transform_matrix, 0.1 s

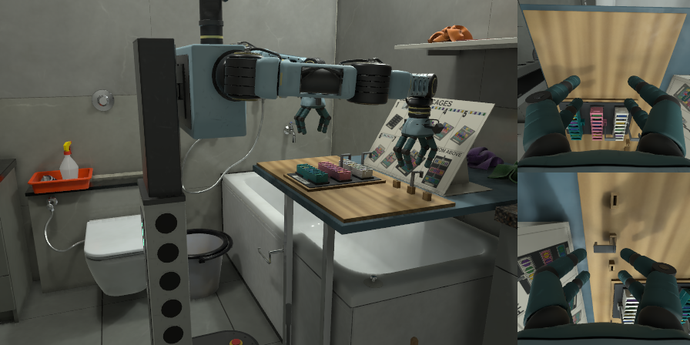R 603 -186 98, 0 0 -100, -100 0 0, 44, tips 19 -31 131, 19 30 131, -19 30 131, -19 -29 131. L 467 205 147, 0 0 -100, 100 1 0, 64, tips 19 40 131, 19 -40 131, -19 -40 131, -19 39 131. Base. Camera -218 -1133 380, 33 91 -26, 94 -34 0
right matrix: 0.000 -1.000 -0.003 0.603 -1.000 0.000 0.000 -0.186 0.000 0.003 -1.000 0.098; gripper: 0.044; thumb: 0.019 -0.031 0.131; index: 0.019 0.030 0.131; middle: -0.019 0.030 0.131; ring: -0.019 -0.029 0.131
left matrix: -0.010 1.000 -0.001 0.467 1.000 0.010 0.004 0.205 0.004 -0.001 -1.000 0.147; gripper: 0.064; thumb: 0.019 0.040 0.131; index: 0.019 -0.040 0.131; middle: -0.019 -0.040 0.131; ring: -0.019 0.039 0.131
base: 0.000 0.000 0.000

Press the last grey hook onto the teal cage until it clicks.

right matrix: 0.000 -1.000 -0.002 0.601 -1.000 0.000 0.000 -0.184 0.000 0.002 -1.000 0.083; gripper: 0.037; thumb: 0.019 -0.025 0.131; index: 0.019 0.025 0.132; middle: -0.019 0.024 0.131; ring: -0.019 -0.024 0.132
left matrix: -0.010 1.000 -0.001 0.467 1.000 0.010 0.003 0.204 0.003 -0.001 -1.000 0.148
